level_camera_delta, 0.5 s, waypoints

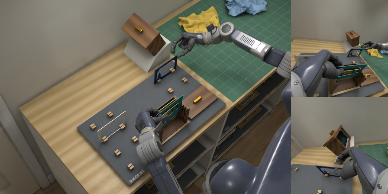R 146 1109 1050, -64 60 -47, -61 -3 79, 20, tips 15 29 124, 23 65 126, 6 64 126, -10 40 66, -22 39 59. L 55 1071 694, 52 63 58, 71 5 -70, 0, tips 15 -41 124, 23 -52 125, 5 -52 125, -10 -38 59, -21 -40 53. Base. Camera 2047, 1 81 59, 100 -1 0

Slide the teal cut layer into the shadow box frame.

R500500500500500500499t499501500i500500500m499500500r500499499l500500500 L500528500500500500500t503480491i498510495m500510495r500500500l500500500 B501501500
